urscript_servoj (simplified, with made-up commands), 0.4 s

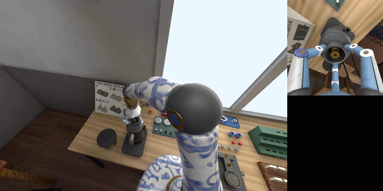R joints -48 20 -1 109 0 52 -139, 349 310 259, 0 -1 -100, -99 -11 0, 53, tips 0 -34 146, 29 18 146, -30 18 146. Torso joints 579. Base. Camera 19 171 845, 68 16 -71, 23 -97 0
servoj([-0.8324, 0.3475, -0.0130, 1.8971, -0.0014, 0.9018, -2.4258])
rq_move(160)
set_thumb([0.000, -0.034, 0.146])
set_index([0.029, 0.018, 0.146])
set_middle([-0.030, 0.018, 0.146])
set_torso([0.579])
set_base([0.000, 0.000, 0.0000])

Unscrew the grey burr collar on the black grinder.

servoj([-0.8393, 0.3437, -0.0214, 1.9026, -0.0013, 0.8948, -2.3847])
rq_move(159)
set_thumb([0.000, -0.035, 0.146])
set_index([0.031, 0.018, 0.146])
set_middle([-0.031, 0.018, 0.146])
